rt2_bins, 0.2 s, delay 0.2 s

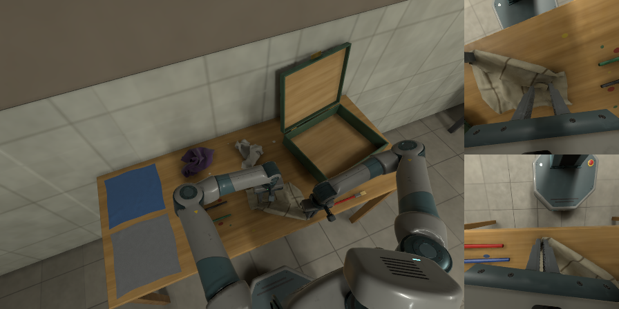R 383 -210 15, 0 0 -100, 17 98 0, 7. L 528 -45 52, 0 0 -100, 19 98 0, 37. Base. Camera 139 231 1168, 52 -16 -84, -36 -93 -4

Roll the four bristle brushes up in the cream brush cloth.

0 128 128 128 128 128 128 243 127 128 121 128 128 128 181 128 128 128
